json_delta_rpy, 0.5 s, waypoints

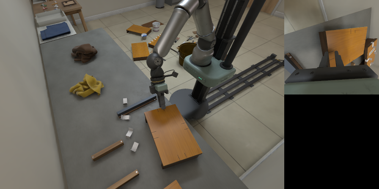R 589 255 911, 12 54 -83, 20 81 55, 20. Base. Camera 867 578 1496, -30 -57 -76, -86 50 -4

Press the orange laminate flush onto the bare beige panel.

{"arm": {"position": {"x": 0.1, "y": -0.4, "z": 7.8}, "rotation": {"roll": -10.9, "pitch": 2.3, "yaw": -0.9}}, "base": {"forward": -0.1, "left": 0.0, "turn_left": 0.0}}
